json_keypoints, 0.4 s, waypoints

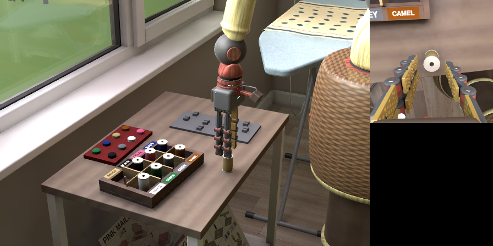R 375 226 821, 0 0 -100, -10 -99 0, 44. Camera -85 1468 1541, 39 -81 -44, -90 -43 -1
{"arm": {"points": [376.1, 226.1, 941.5, 378.7, 257.3, 821.3, 372.3, 194.0, 821.6]}}

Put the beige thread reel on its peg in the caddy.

{"arm": {"points": [376.6, 225.2, 926.2, 379.2, 256.4, 806.1, 372.8, 193.0, 806.3]}}
